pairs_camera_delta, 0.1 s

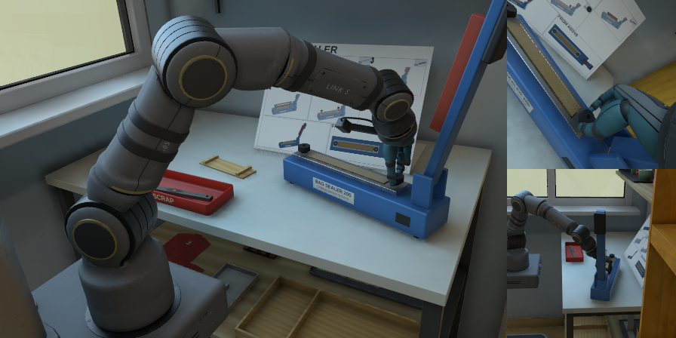R 271 14 838, 7 90 43, 61 -38 70, 12, tips 12 22 104, 13 56 105, 5 38 53. Base. Camera 484, -7 -90 -43

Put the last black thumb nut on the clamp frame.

position x=+0 y=+0 z=+1 rotation rx=+0.1 ry=+1.8 rz=+0.9 grip=-12 thumb thumb_x=+1 thumb_y=+11 thumb_z=-2 index index_x=+1 index_y=-9 index_z=-3 middle middle_x=+0 middle_y=+0 middle_z=+0 | base forward=+0 left=+0 turn_left=+0.0
